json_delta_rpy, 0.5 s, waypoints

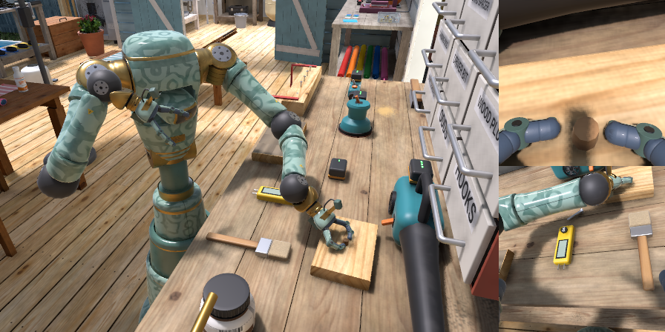R 307 -46 261, 37 73 -58, 76 -59 -27, 83, tips 0 -50 96, 0 49 97. L 593 227 32, 78 36 -52, 42 -91 0, 22, tips 0 17 84, 0 -16 85. Camera 1027 -237 607, -76 38 -52, 46 89 -2

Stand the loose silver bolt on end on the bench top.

{"right": {"position": {"x": 0.2, "y": -0.1, "z": -0.1}}, "left": {"position": {"x": -37.3, "y": -2.7, "z": 28.4}, "rotation": {"roll": -0.4, "pitch": 2.3, "yaw": -7.2}, "thumb": {"thumb_x": 0.0, "thumb_y": -0.1, "thumb_z": 0.0}, "index": {"index_x": 0.0, "index_y": -0.1, "index_z": -0.1}}}
